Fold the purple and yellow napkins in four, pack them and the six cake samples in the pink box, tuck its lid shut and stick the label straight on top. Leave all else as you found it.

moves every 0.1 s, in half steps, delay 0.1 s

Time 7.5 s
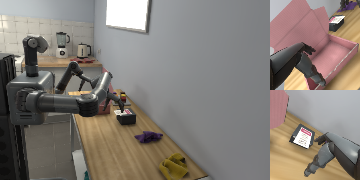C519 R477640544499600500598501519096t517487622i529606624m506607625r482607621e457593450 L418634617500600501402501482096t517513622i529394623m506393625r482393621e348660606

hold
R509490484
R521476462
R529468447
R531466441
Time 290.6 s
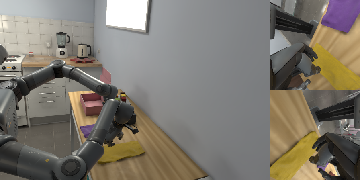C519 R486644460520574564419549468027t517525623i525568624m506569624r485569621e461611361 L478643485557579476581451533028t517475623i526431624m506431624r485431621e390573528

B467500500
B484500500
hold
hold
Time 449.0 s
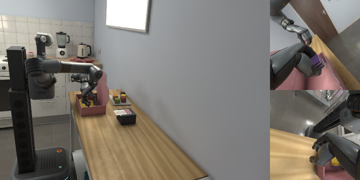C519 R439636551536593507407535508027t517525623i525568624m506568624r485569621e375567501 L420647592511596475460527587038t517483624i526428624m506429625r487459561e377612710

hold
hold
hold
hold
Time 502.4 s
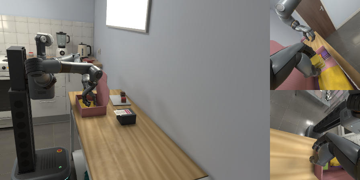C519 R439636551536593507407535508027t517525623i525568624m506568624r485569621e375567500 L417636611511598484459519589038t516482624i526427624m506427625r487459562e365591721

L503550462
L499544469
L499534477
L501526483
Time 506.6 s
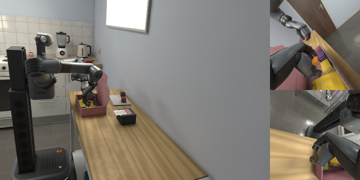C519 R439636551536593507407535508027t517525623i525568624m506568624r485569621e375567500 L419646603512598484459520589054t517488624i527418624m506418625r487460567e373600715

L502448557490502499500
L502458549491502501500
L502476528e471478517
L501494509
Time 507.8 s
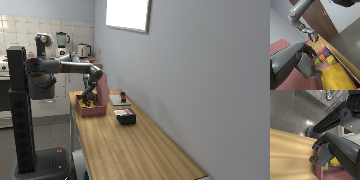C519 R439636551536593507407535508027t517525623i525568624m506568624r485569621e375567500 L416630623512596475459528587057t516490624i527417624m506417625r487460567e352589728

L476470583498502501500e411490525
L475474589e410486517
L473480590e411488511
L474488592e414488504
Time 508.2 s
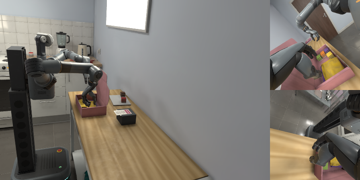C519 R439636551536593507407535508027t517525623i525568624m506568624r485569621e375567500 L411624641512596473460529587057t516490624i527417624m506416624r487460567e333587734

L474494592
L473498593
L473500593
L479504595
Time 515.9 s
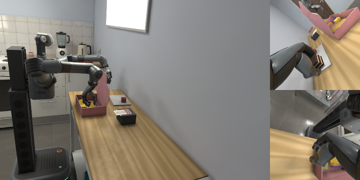C519 R439636551536593507407535508027t517525623i525568624m506568624r485569621e375567500 L445635700526596490463519591039t516482623i526427624m506426624r487459561e340597734

L406478495494498506500
L409478486494500506500
L413476474494500509500
L419476458
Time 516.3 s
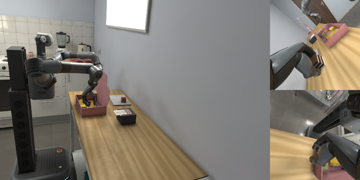C519 R439636551536593507407535508027t517525623i525568624m506568624r485569621e375567500 L425630698522597487460521589039t516482623i526427624m506426624r487459561e321590735

L429474444
L442474431
L457476421
L480480412
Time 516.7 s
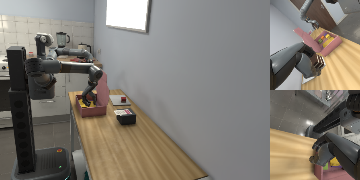C519 R439636551536593507407535508027t517525623i525568624m506568624r485569621e375567500 L409625686519597486459521589039t516482623i526427624m506426624r487459561e307582732

L500484406
L516490405e557510513
L526496408e571512513
L528500409
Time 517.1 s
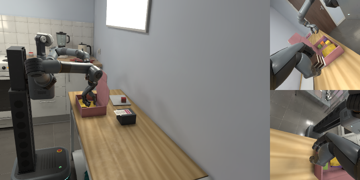C519 R439636551536593507407535508027t517525623i525568624m506568624r485569621e375567500 L408622666519597486459521589039t516482623i526427624m506426624r487459561e312583733

L529504406
L529508406t501496500m500503500
L527512407
L528518409
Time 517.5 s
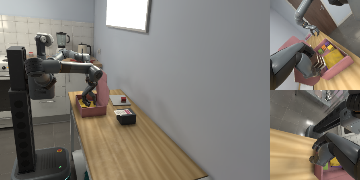C519 R439636551536593507407535508027t517525623i525568624m506568624r485569621e375567500 L414623646518597486459520589039t516482623i526427624m506426624r487459561e332586734

L529526411501498497500
L532532414503498493500
L534538417505498489500
L532546426506496487500
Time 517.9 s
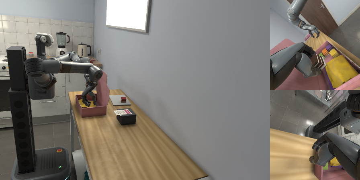C519 R439636551536593507407535508027t517525623i525568624m506568624r485569621e375567500 L420628626520597488459520589039t517482623i526427624m506427625r487459561e353589728

L529552432506496487500
L520556443505496489500e558544461
Re500500500 L512556453503498491500e544544466
L507552464504498492500
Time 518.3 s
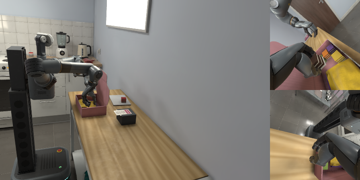C519 R439636551536593507407535508027t517525623i525568624m506568624r485569621e375567500 L427639611528596493458519589039t517482623i526427624m506427625r487459561e369597719

L506546472503498493500
L503538479501498494500
L502528484501498494500
L501514490
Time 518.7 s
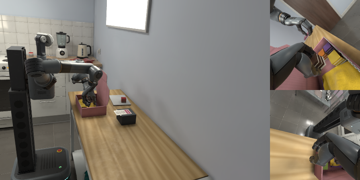C519 R439636551536593507407535508027t517525623i525568624m506568624r485569621e375567500 L428649605533594496458518589039t517482623i526427624m506427625r487459561e374606713

hold
hold
hold
L500510500
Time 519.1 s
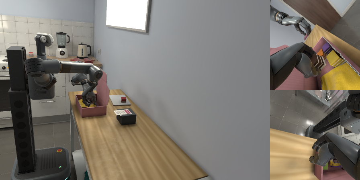C519 R439636551536593507407535508027t517525623i525568624m506568624r485569621e375567500 L428651603534594496458519589039t517482623i526427624m506427625r487459561e375609712

L499522496
L498530494
L499532496
L501530497
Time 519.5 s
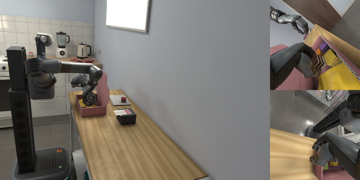C519 R439636551536593507407535508027t517525623i525568624m506568624r485569621e375567500 L428657603534594496458518589039t517482623i526427624m506427625r487459561e375612711

L501528497
L501526497
L499520498
L500514500t499496500m500502499
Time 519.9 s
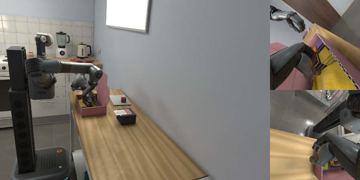C519 R439636551536593507407535508027t517525623i525568624m506568624r485569621e375567500 L428663602534594496458518589039t517482623i526427624m506427625r487459561e375617710

L500510500
hold
hold
hold
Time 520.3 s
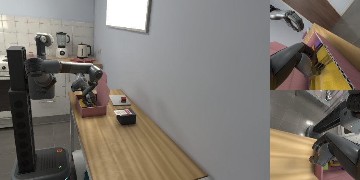C519 R439636551536593507407535508027t517525623i525568624m506568624r485569621e375567500 L428664602534594496458519589038t516482624i526427624m506427624r487459561e375619710

L499500503t500498500m500501500
L498498504t501500500i500501500m500501500
Lt500501500i500499500m500499500
Lt500502500i500498500m500498500
Lt500502500i500497500m500497500
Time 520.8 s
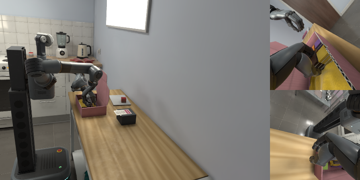C519 R439636551536593507407535508027t517525623i525568624m506568624r485569621e375567500 L428664602534594496458518589040t516483624i526427624m506427625r487459561e374619711

Lt500503500i500496500m500497500
Lt500504500i500495500m500495500r500500502
Lt500502500r500501504
Li500497500r500501504
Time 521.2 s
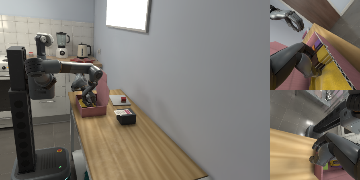C519 R439636551536593507407535508027t517525623i525568624m506568624r485569621e375567500 L428664602534594496458518589046t516486624i526423624m506423625r487459561e374618711

Lr500501503
Lr500500502
hold
L500494500
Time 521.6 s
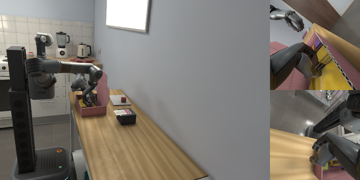C519 R439636551536593507407535508027t517525623i525568624m506568624r485569621e375567500 L428664602534594496458518589050t516487624i527420624m506420625r487460566e374618711

L500486500t501500500r500500501
L500478500
L498470501i500499500m500499500
L498460501
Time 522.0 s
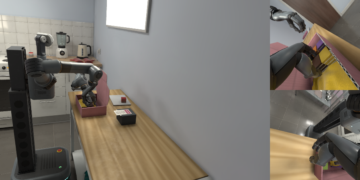C519 R439636551536593507407535508027t517525623i525568624m506568624r485569621e375567500 L428661602534594497458518589050t517487624i527420624m506420625r487460567e375617711

L498452504t500501500i500498500m500498500e503458505
L496446512499502503500m500499500
L493440522496502505500t500502500i500498500m500498500
L488438537489504509500m500499500
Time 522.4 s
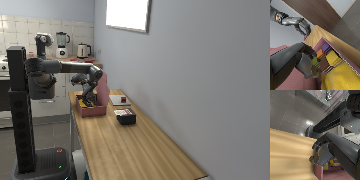C519 R439636551536593507407535508027t517525623i525568624m506568624r485569621e375567500 L427650604533594495459519589053t517487624i527419624m506419625r487460567e375608713

L484440549484506516500t500502500m500499500
L484446552482506517500m500499500
L487454545484504516500
L492474524491502511500
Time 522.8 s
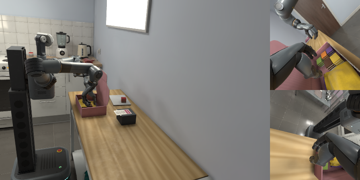C519 R439636551536593507407535508027t517525623i525568624m506568624r485569621e375567500 L424637614523596483459525588055t517489624i527418624m506417625r487460567e365597722

L497492507
hold
hold
hold
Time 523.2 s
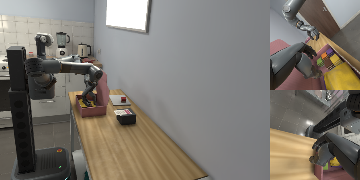C519 R439636551536593507407535508027t517525623i525568624m506568624r485569621e375567500 L423635616519596480459526587056t517489624i527418624m506417625r487460567e361594724

hold
L491490518498502501500i500499500
L479480538498502504500t500501500m500499500
L472474552496502505500
L468472560494502506500i500499500
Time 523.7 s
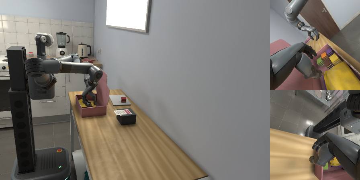C519 R439636551536593507407535508027t517525623i525568624m506568624r485569621e375567500 L421633619518596479459527587056t517489624i527417624m506417625r487460567e356592727

L467470570494502506500
L467470577497502507500e412480523
L469474583499502506500
L471480587498502504500
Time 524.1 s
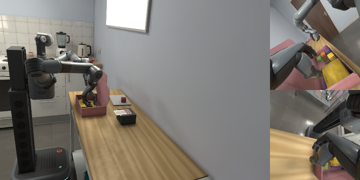C519 R439636551536593507407535508027t517525623i525568624m506568624r485569621e375567500 L413626634514596475459529587057t517490624i527416624m506416625r487460567e339588733

L473488593
L474492594
L474496592e424478491
L474500592502502503500e433474487
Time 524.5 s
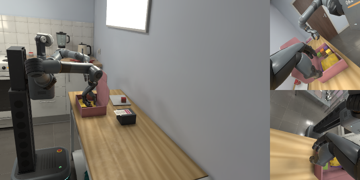C519 R439636551536593507407535508027t517525623i525568624m506568624r485569621e375567500 L407623653513595473460530587058t517490624i527416624m506416625r487460567e319586735

L478506594
L488512594
L509516593
L529520587
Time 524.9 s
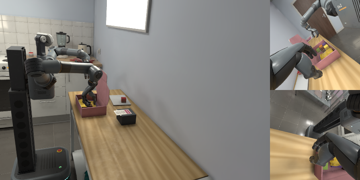C519 R439636551536593507407535508027t517525623i525568624m506568624r485569621e375567500 L402623673512596473461529587058t517490624i527416624m506416625r487460567e306582732

L550524575
L565524565500500500500
L577522550503500498500
L584522536507500493500e572534510
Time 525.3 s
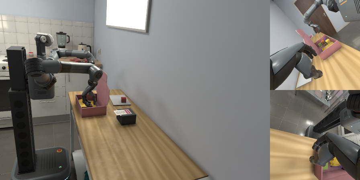C519 R439636551536593507407535508027t517525623i525568624m506568624r485569621e375567500 L412628690511596473461529587058t517490624i527416624m506416625r487460567e314588735

L587518519511500491500e574526503
L591514507509500489500
L592514494509500489500
L593516484511500488500
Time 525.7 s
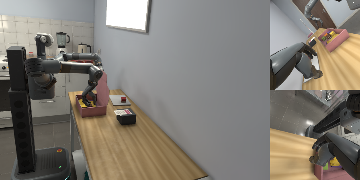C519 R439636551536593507407535508027t517525623i525568624m506568624r485569621e375567500 L431632695516596478463527589058t517490624i527416624m506416625r487460567e330595735

L590516476510502486500
L588516470510502486500
L585518462510502486500e570510472
L581520456507502486500e568508472
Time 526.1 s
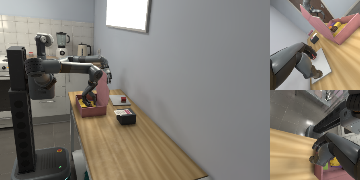C519 R439636551536593507407535508027t517525623i525568624m506568624r485569621e375567500 L451637691524596484467523591058t517490624i527416624m506416625r487460567e348601731

L577522449507504486500
L575522443509504484500
L569522437507504486500
L564522433506504487500
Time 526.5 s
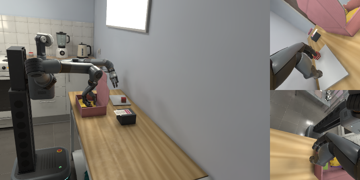C519 R439636551536593507407535508027t517525623i525568624m506568624r485569621e375567500 L468642681532594489472520594058t517490624i527416624m506416625r487460567e363604724

L557520431505502489500e551504457
L551518432502502492500
L543514438502502492500
L536514445503502493500i500501500
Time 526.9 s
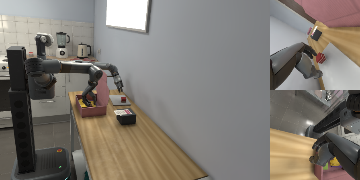C519 R439636551536593507407535508027t517525623i525568624m506568624r485569621e375567500 L481647667538592491476519595058t517490624i527416624m506416625r487460567e374606713

L531510453501502494500m500501500
L525510462499502496500
L519508471499502496500
L514506478501502497500
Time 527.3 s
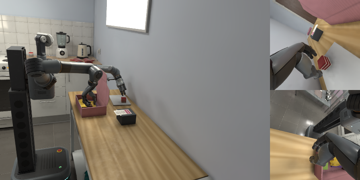C519 R439636551536593507407535508027t517525623i525568624m506568624r485569621e375567500 L488650657541591491478519596057t517490624i527417624m506417625r487460567e381608705

L509502489
hold
hold
hold
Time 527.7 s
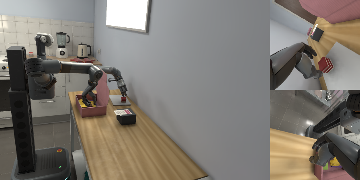C519 R439636551536593507407535508027t517525623i525568624m506568624r485569621e375567500 L491651654542590491479519596057t517490624i527417624m506417625r487460567e383609702

L502508499
L503518498
L504524495500502500500
L504528495e505508489
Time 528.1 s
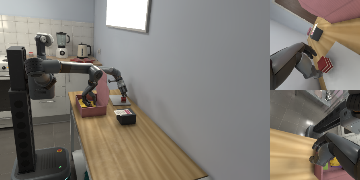C519 R439636551536593507407535508027t517525623i525568624m506568624r485569621e375567500 L491652654542590491479519596057t517490624i527417624m506417625r487460567e383610701

L502530496500502500500e503510491
L502528499e504508492
L502524499e503510493
L502518499
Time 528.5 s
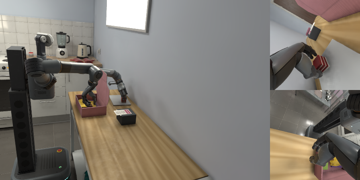C519 R439636551536593507407535508027t517525623i525568624m506568624r485569621e375567500 L492659653542590491481519596057t517490624i527417624m506417625r487460567e384612699

L500514500
L500508500
L498504501
L498502501
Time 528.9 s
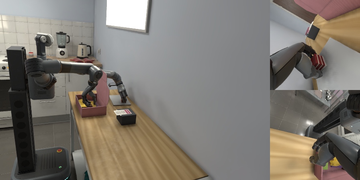C519 R439636551536593507407535508027t517525623i525568624m506568624r485569621e375567500 L492662653542590491481519596057t517490624i527417624m506417625r487460567e384614698

hold
Lt500498500i500503500m500503500
Lt500496500i500505500m500505500
Li500505500m500505500
Lt500496500i500505500m500505500
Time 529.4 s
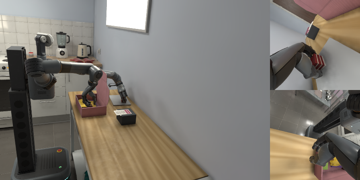C519 R439636551536593507407535508027t517525623i525568624m506568624r485569621e375567500 L492662653542590491481519596053t517489624i527419624m506419625r487460567e384614699

Lt500496500i500505500m500505500
Lt500496500i500505500m500505500
Lt500496500i500504500m500505500
Lt500501500i500504500m500500499
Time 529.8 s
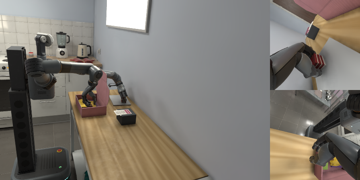C519 R439636551536593507407535508027t517525623i525568624m506568624r485569621e375567500 L492662653542590491481519596044t517485624i526425624m506425625r487460567e384614699

Lt500498499i500500501m500501499
L500500500t500495499i500501500m500502499r500500498
Li500499500r500500497
Lt500495500i500502499m500503500
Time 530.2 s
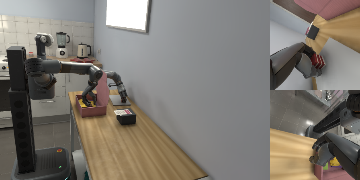C519 R439636551536593507407535508027t517525623i525568624m506568624r485569621e375567500 L492662653542590491481519596042t517484623i526427625m506426624r487460566e384614698

Lr500500497
hold
Lr500499498
hold
hold
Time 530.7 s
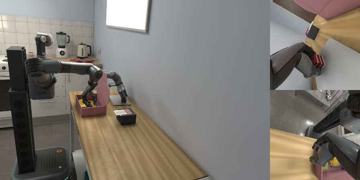C519 R439636551536593507407535508027t517525623i525568624m506568624r485569621e375567500 L492662653542590491481519596040t517483624i526427624m506426624r487459562e384614698

L498490501
L498480501
L498470501
L497462502
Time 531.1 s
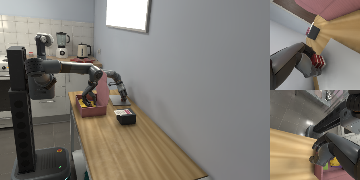C519 R439636551536593507407535508027t517525623i525568624m506568624r485569621e375567500 L491659653542590491481519596040t517483624i526427624m506427624r487459562e384613699

L493452507
L487446516
L473450532499498503500i500502500m500503499r500500499e479470538
L463458549499496506500
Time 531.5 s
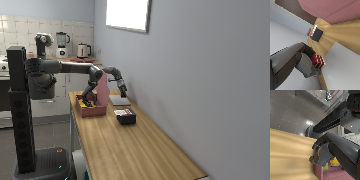C519 R439636551536593507407535508027t517525623i525568624m506568624r485569621e375567500 L489649655542590491480519596040t517483624i526427624m506427624r487459562e382609703

L451468564499494506500
L442480575498494504500
L438486580498496504500e439490560
L435490579499496506500
